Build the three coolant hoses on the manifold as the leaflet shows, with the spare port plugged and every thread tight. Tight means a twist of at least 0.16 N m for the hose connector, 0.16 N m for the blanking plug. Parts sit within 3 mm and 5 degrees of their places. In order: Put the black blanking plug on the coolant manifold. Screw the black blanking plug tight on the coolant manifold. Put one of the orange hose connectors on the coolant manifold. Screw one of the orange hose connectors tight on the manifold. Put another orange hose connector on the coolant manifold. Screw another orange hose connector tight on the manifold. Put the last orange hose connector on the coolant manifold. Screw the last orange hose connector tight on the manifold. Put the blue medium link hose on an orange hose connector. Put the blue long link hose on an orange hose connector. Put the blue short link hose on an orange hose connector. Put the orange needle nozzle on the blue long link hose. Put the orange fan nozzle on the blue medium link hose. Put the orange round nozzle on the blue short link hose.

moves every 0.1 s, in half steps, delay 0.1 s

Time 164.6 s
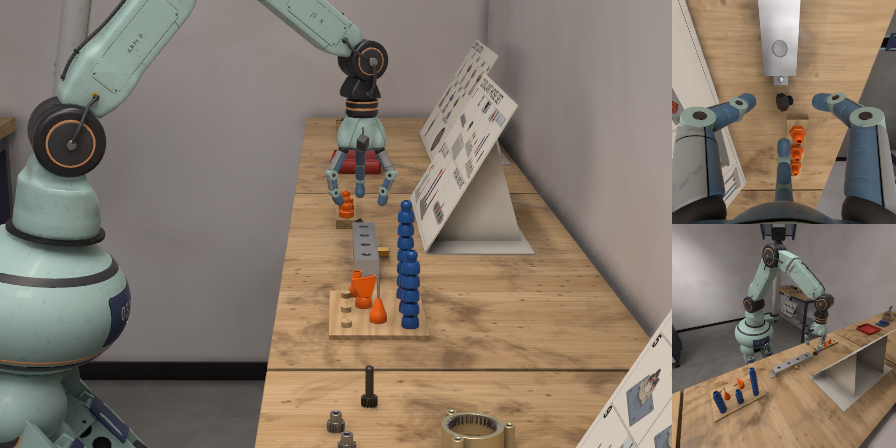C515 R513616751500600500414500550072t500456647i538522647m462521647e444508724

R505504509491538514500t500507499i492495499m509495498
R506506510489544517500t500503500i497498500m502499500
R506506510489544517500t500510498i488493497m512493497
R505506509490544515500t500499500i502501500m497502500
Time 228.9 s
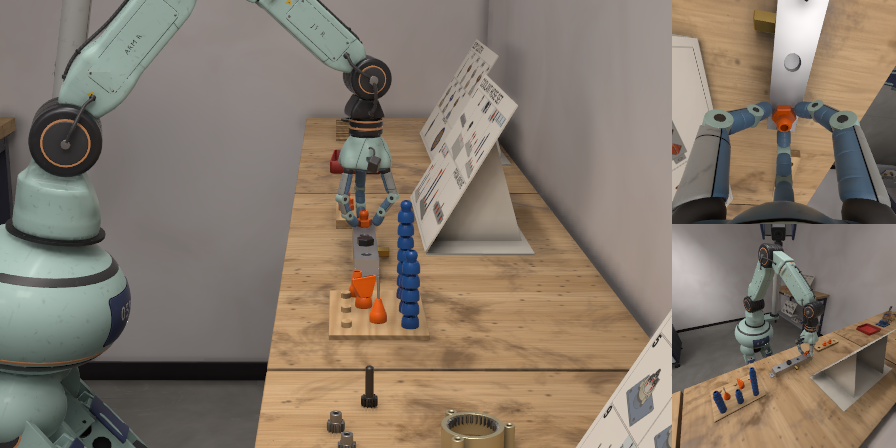C515 R514621734500600500407500538028t500477646i519511647m481511647e445508718

Rt500501500i497499499m502499499
R500502500500504500500t500508496i487493493m512493493
R500502500500522500500t500515492i478488487m520489488
R501500498499544502500t500515492i478488487m521488488
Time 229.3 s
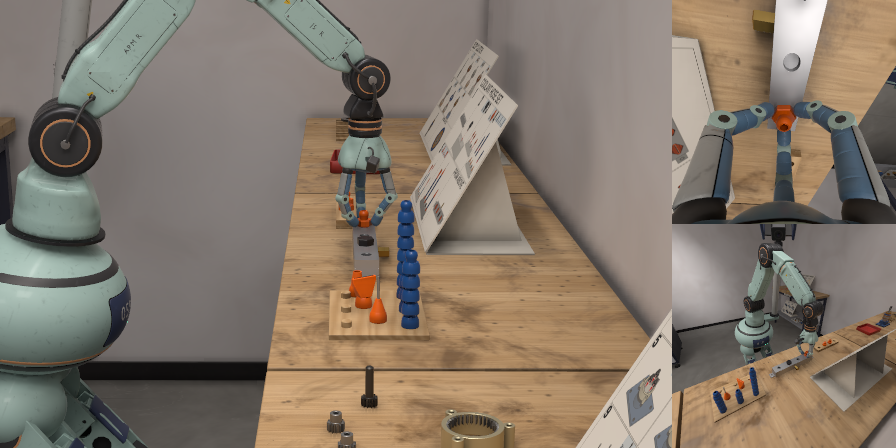C515 R514622734500600500409500542025t500479646i518510647m482510646e445508718

R501500498499574502500t500514493
R500500500498602499500t500514494i478489488m520486488
R500498500498614499500t500515493i474490486m521483486
R501498498500614500500t500518491i471490483m523481483
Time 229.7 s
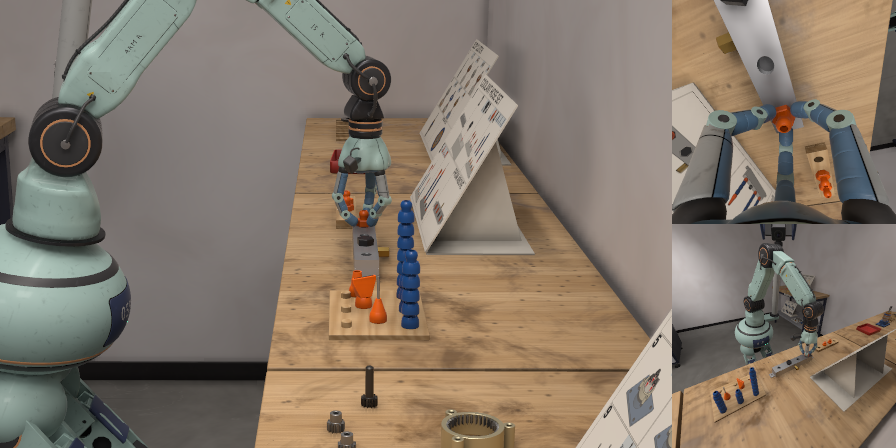C515 R514622734500600500451500587022t500481645i518506646m485512646e445508718

R501500498500616500500t500519490i470490482m524481482
R501498498499616502500m524480482
R501498498499614502500m523480482
R501500498498614499500
